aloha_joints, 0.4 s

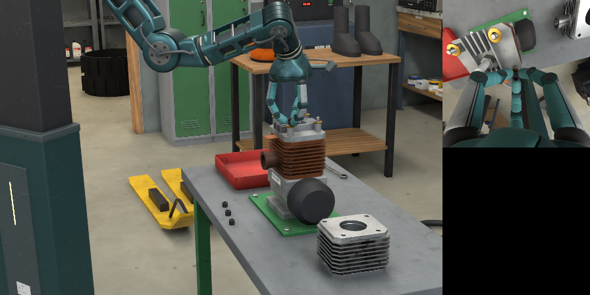R joints 71 30 82 39 -98 115, 296 -431 261, 0 0 -100, -100 -7 0, 12, tips 0 -15 151, 11 7 152, -13 8 151. Torso joints 828. Base. Camera -1030 -1163 664, 78 55 -30, 57 -82 -3
[1.247, 0.531, 1.427, 0.677, -1.709, 2.012, 0.08, 0.000, -0.015, 0.151, 0.011, 0.007, 0.152, -0.013, 0.008, 0.151, 0.828, 0.000, 0.000, 0.000]

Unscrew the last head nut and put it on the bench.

[1.159, 0.411, 1.638, 0.244, -1.398, 2.805, 0.08, 0.000, -0.017, 0.151, 0.009, 0.005, 0.151, -0.013, 0.007, 0.150, 0.828, 0.000, 0.000, 0.000]
